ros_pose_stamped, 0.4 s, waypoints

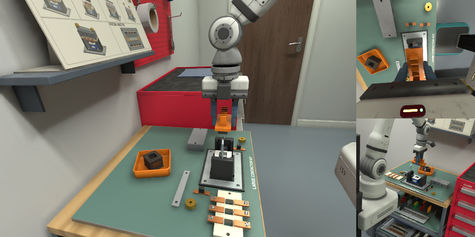R 474 -31 971, 0 0 -100, -100 -5 0, 40. Base. Camera 429 458 1199, 31 -86 -40, -95 -31 -7
pose: {position: {x: 0.4741, y: -0.0308, z: 0.9715}, orientation: {x: -0.724, y: 0.690, z: -0.001, w: 0.001}}
gripper: {position: 0.0395}
base: {forward: 0.0000, left: 0.0000, turn_left: 0.000}

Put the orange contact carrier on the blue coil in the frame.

pose: {position: {x: 0.4730, y: -0.0309, z: 0.9357}, orientation: {x: -0.723, y: 0.690, z: 0.000, w: 0.002}}
gripper: {position: 0.0325}
